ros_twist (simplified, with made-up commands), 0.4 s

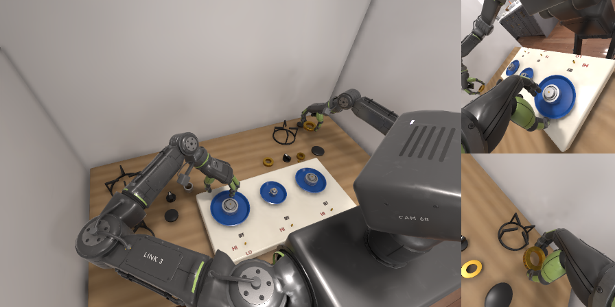R 607 -367 103, 0 -1 -100, 96 29 0, 52, tips 15 13 124, 23 79 125, 6 79 125, -10 43 56, -22 42 51. L 391 154 136, 0 0 -100, 45 89 0, 59, tips 15 -10 124, 24 -84 126, 6 -83 126, -10 -40 66, -21 -40 59. Base. Camera -8 299 799, 61 -27 -74, -37 -93 3

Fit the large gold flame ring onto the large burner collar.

right_twist: {linear: {x: -0.104, y: 0.205, z: 0.068}, angular: {x: 0.00, y: 0.00, z: 0.18}}
right_gripper: {position: 0.037}
right_thumb: {thumb_x: 0.000, thumb_y: 0.000, thumb_z: 0.000}
right_index: {index_x: 0.000, index_y: 0.000, index_z: 0.000}
right_middle: {middle_x: 0.000, middle_y: 0.000, middle_z: 0.000}
right_ring: {ring_x: 0.000, ring_y: 0.000, ring_z: 0.000}
right_little: {little_x: 0.000, little_y: 0.000, little_z: 0.000}
left_twist: {linear: {x: 0.184, y: 0.123, z: -0.059}, angular: {x: 0.01, y: 0.00, z: 0.32}}
left_gripper: {position: 0.047}
left_thumb: {thumb_x: 0.002, thumb_y: -0.013, thumb_z: -0.001}
left_index: {index_x: 0.000, index_y: 0.008, index_z: -0.001}
left_middle: {middle_x: 0.000, middle_y: 0.010, middle_z: -0.003}
left_ring: {ring_x: 0.000, ring_y: 0.000, ring_z: -0.003}
left_little: {little_x: 0.000, little_y: 0.000, little_z: 0.000}
cmd_vel: {linear: {x: 0.000, y: 0.000}, angular: {z: 0.000}}
